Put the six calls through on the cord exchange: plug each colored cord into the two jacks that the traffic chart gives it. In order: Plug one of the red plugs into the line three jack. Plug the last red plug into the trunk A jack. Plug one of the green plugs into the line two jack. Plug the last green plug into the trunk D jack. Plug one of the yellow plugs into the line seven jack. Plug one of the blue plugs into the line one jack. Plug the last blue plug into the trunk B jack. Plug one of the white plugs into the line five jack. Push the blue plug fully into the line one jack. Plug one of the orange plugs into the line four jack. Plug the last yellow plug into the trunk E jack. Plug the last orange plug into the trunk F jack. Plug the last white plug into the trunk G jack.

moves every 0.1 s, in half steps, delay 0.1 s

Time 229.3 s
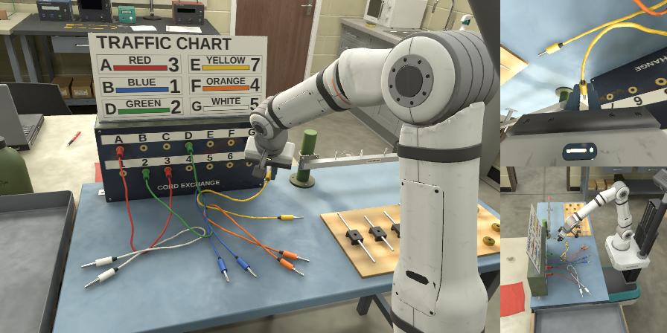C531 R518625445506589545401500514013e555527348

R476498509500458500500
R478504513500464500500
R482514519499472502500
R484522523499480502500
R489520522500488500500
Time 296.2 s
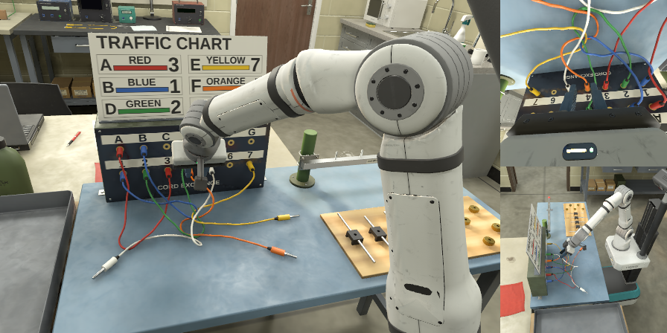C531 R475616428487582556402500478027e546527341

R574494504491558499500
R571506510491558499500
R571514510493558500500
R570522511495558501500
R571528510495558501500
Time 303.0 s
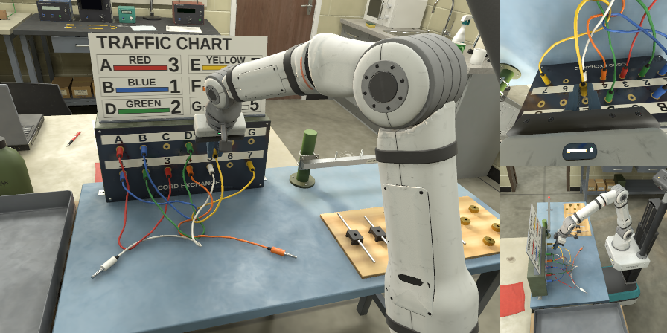C531 R484611444487589543404500472013e547529350

R497500510
R497500510
R498498511
R497500512
R498500511
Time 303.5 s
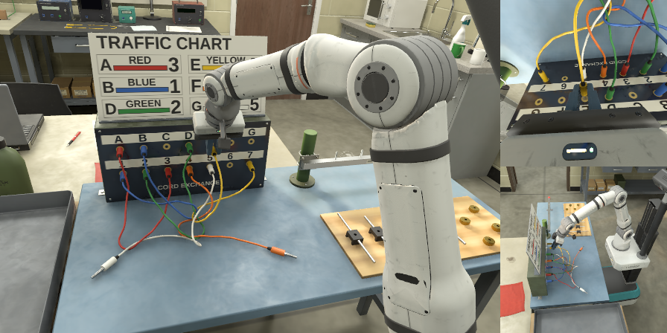C531 R483611447487589543404500472013e545530352

R498500511
R497500512
R498500515
R499500513
R499500513
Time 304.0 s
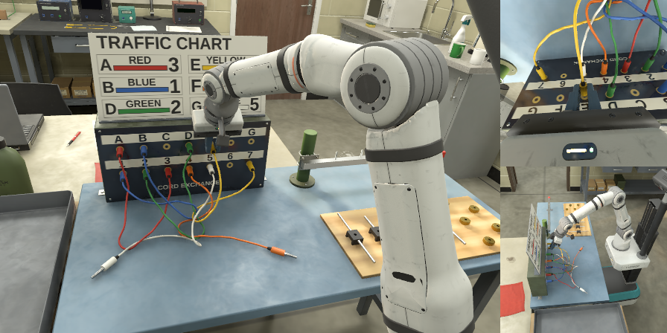C531 R482611449487590543404500472013e544531354

R498500515
R496500519
R497502521
R497502521
R496500519
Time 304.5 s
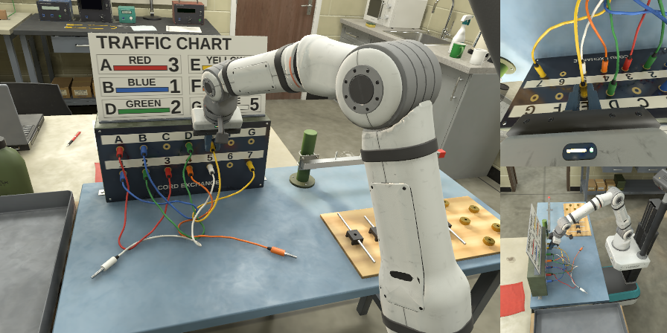C531 R481611451487590542404500472013e543532356

R496500519
R499500502500500500500
R501500503502500501500
hold
hold
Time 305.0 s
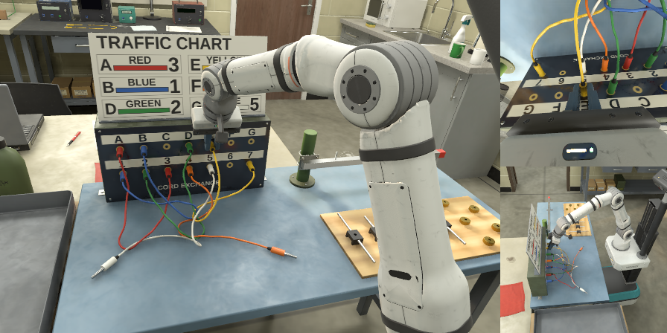C531 R481611452487590542404500472013e543533357

hold
hold
R502500501503500499500
R501500498
hold
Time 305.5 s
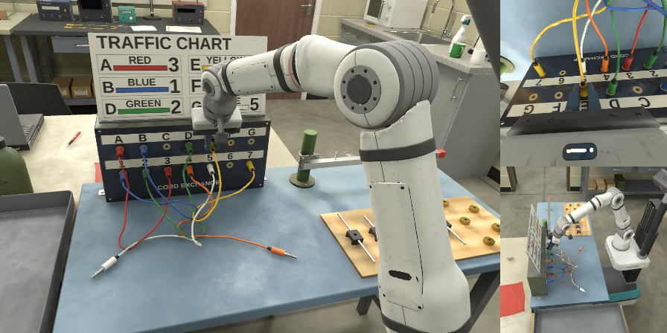C531 R481611452487589543404500472013e543533356

hold
R502498497500500500515
R503496495500500500514
R507480484500502500500
R512464468500506500500
R524464456500522500500
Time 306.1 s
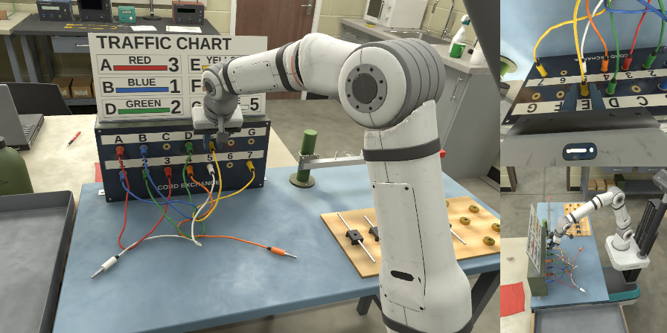C531 R482608450488589544404500473027e544532355

R534476450500540500500
R539490454500552500500
R541506459500558500500
R540518463500560500500
R541520462500562500500
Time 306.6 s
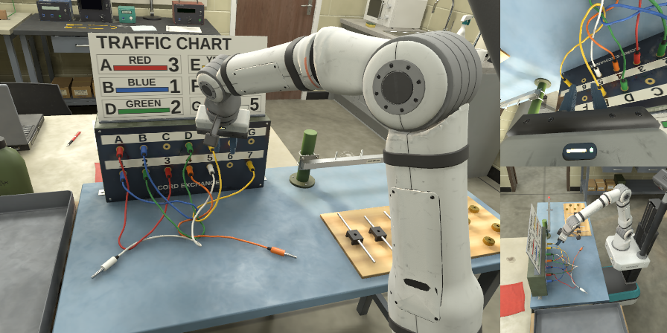C531 R492606438506589545401500514027e548528346

R541522459500562500500
R540526461500560500500
R540530461500560500500
R539530458500560500500
R539530458499560497500
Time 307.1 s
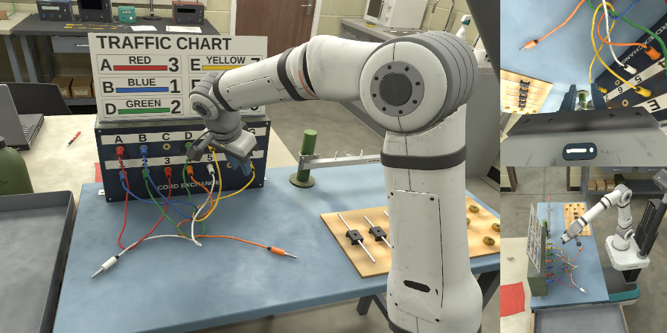C531 R503612427529589535424499565027e547528345

R539530458499560497500
R537532457500560500500
R538532455500560500500
R535532456500560500500
R534534458500560500500
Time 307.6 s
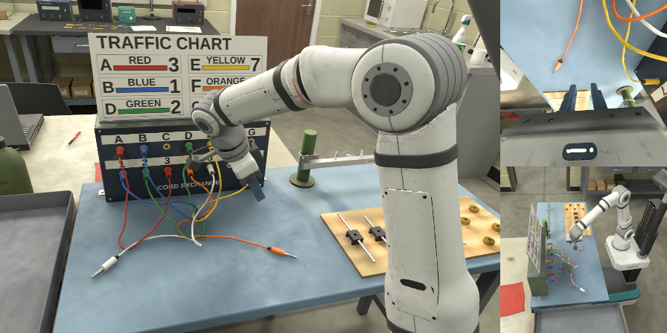C531 R513621416544589514471500596027e545529347

R532534458500558500500
R530534462498554499500
R525532466498546499500
R522532471500538500500
R516532477500532500500
